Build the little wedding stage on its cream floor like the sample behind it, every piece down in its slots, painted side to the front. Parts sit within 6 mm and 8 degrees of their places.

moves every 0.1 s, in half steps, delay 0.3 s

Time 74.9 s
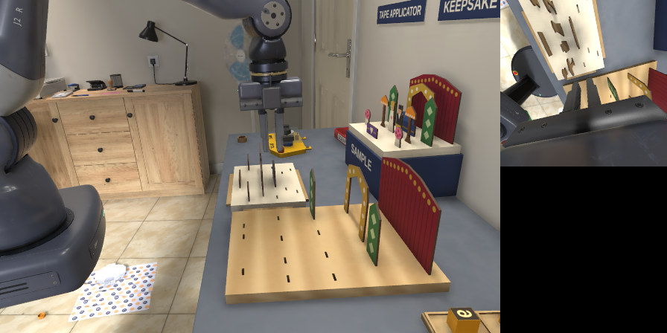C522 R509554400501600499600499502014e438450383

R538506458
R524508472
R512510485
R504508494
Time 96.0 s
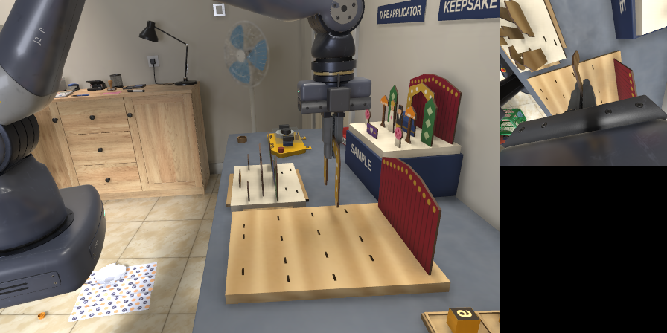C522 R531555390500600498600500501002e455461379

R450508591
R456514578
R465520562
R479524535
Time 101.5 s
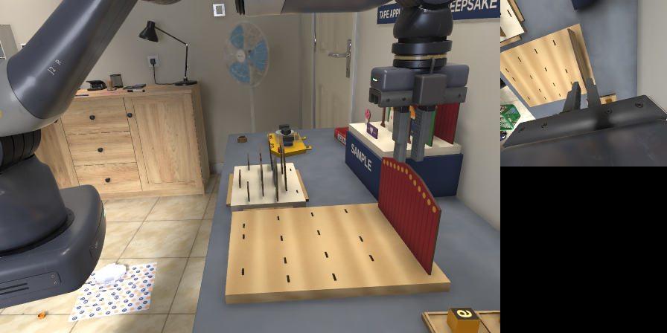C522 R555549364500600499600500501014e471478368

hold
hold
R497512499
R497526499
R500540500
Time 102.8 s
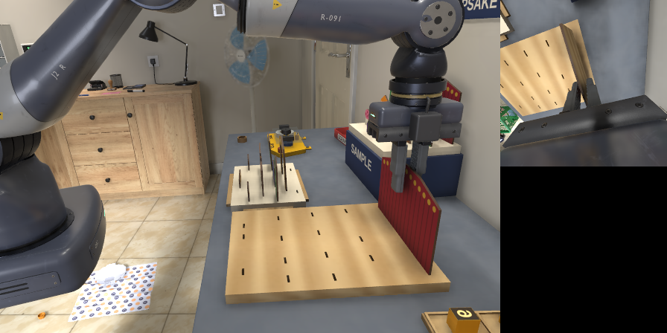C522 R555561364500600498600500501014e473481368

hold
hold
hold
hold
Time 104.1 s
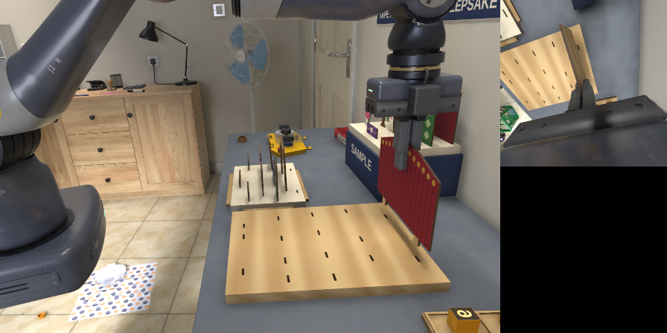C522 R554552366501600498600499501002e470476369

R444496585
R445498587
R445498587
R446500584
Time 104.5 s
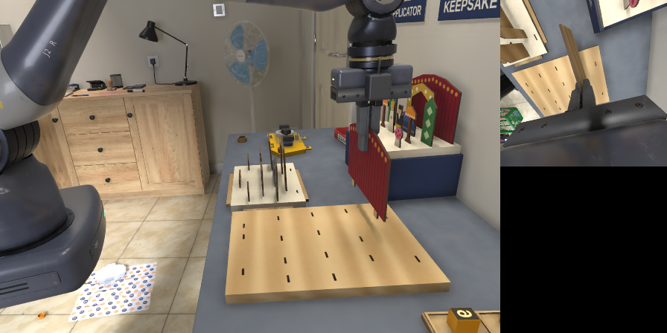C522 R544550383501600498600499501002e462467377

R445502587
R447506581
R450508578
R458514565
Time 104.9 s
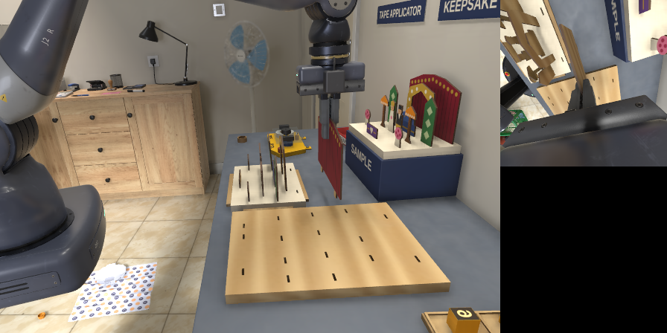C522 R532550402501600498600499501002e454461385

R467518550
R481520528
R490520512
R496512501
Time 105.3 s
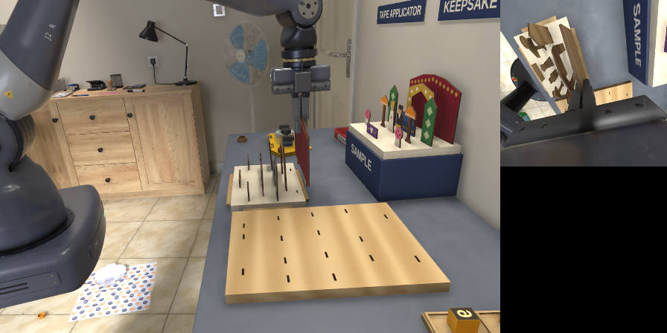C522 R522552419501600498600499501002e449459392

R499504498
hold
hold
hold
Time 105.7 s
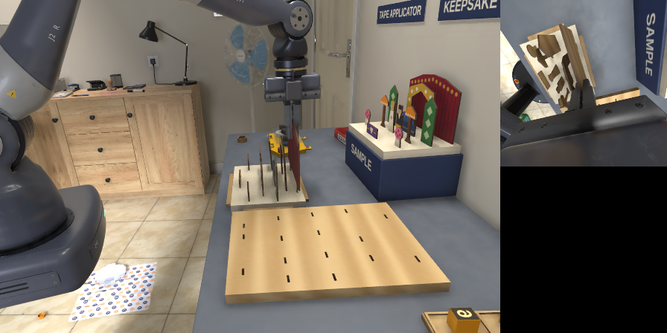C522 R519556423501600498600499501002e449459394

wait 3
R497500499
R497502499
R497504499
R497504499
R497504499
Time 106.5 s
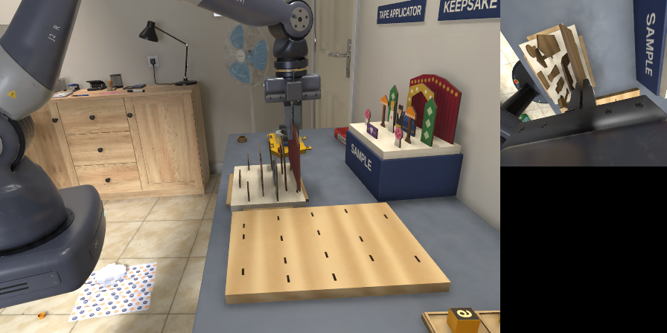C522 R519557423501600498600499501002e449459394

R497506499
R499508498
R499508498
R499506498
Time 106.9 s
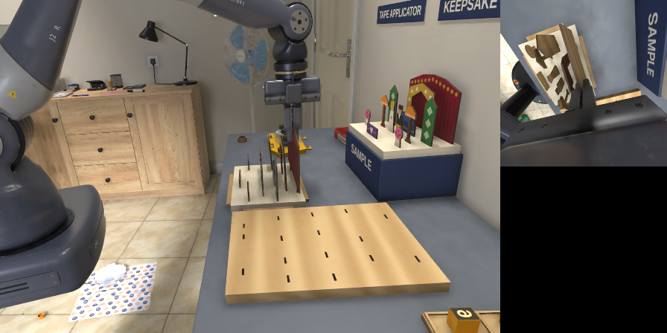C522 R519558423501600498600499501002e450460394

R497504499
R497502499
R499500498500500500510
R499500498501500502507
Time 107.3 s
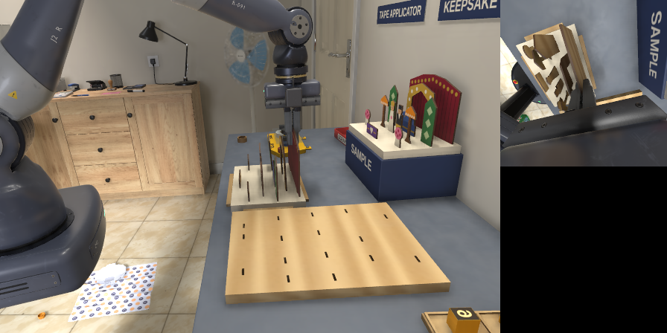C522 R519560423501600498600499501002e450460395

hold
hold
hold
hold
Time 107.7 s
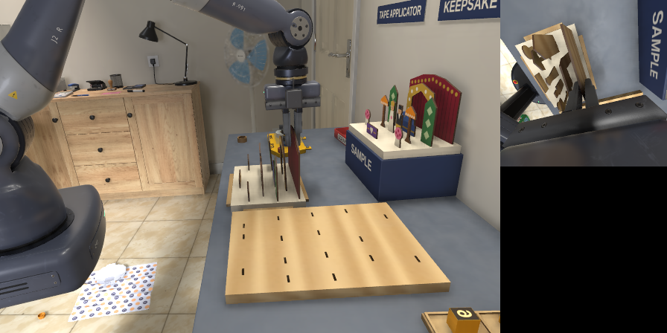C522 R519560423500600498600500501008e451461395

R497482499
R497464499
R495438498
R488418496
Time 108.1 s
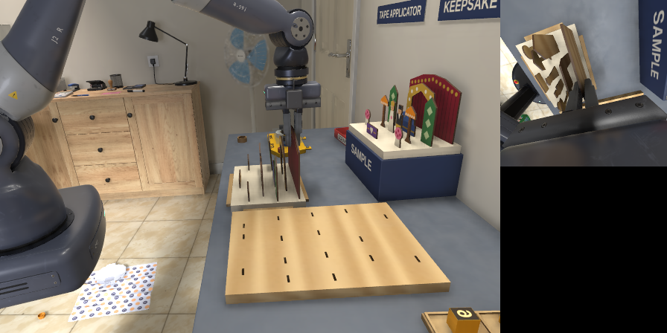C522 R519561423500600498600500501008e451461395

R460412489
R434424482500500500540
R413446477500500500540
R403466474500500500540
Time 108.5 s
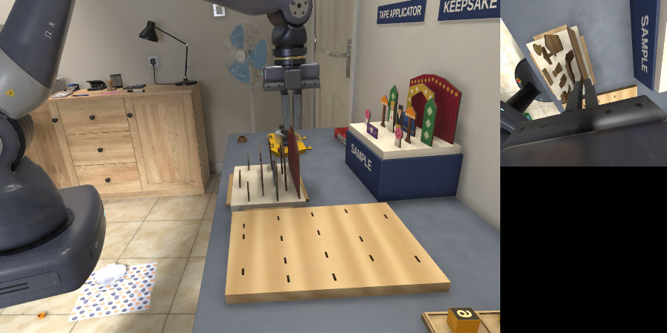C522 R518548423500600498600500501008e446457393

R412482475500500500540
R426490478500500500540
R448496485500500500540
R467498491501500502540
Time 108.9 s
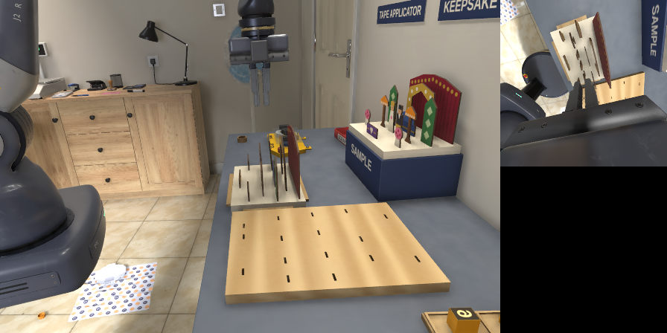C522 R501536419501600499600499501008e429446386

R485500495499500503539
hold
R499500498500500500500
hold
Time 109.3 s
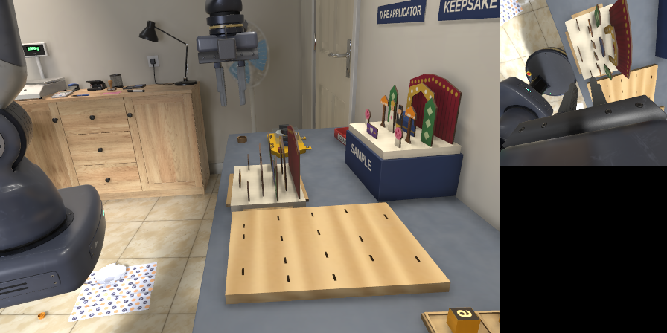C522 R489535416501600499600499501031e418442382

hold
hold
hold
hold
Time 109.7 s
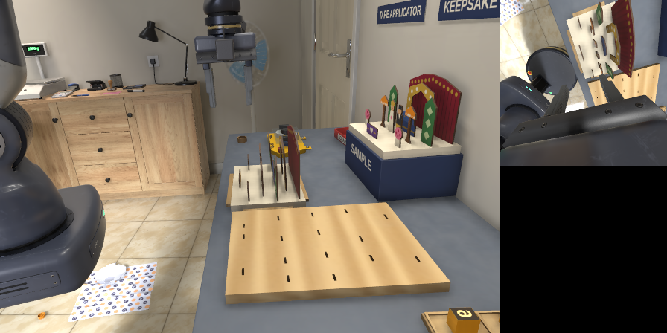C522 R488535415500600498600500501061e418442382

hold
hold
hold
hold
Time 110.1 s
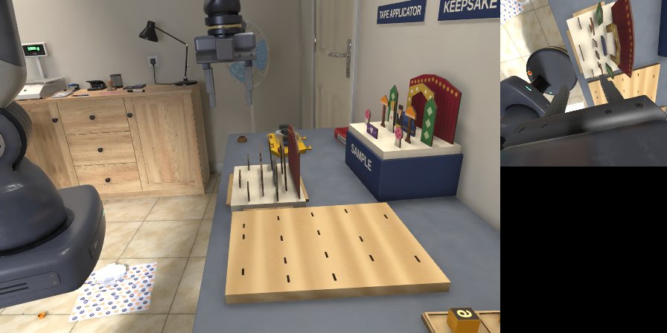C522 R488535415500600498600500501061e418442382

hold
hold
hold
hold
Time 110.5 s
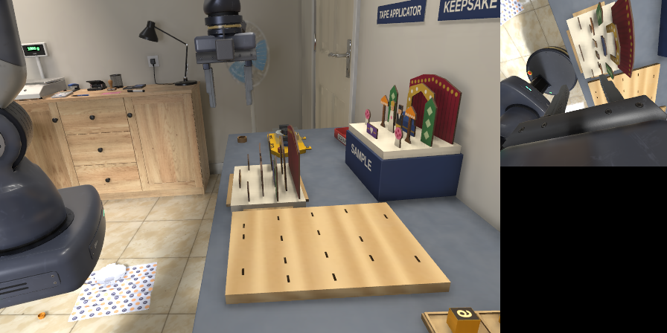C522 R488535415500600498600500501061e418442382

hold
hold
hold
hold
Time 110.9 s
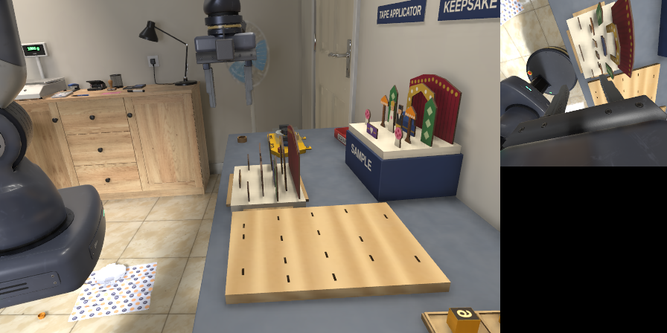C522 R488535415500600498600500501061e418442382

done
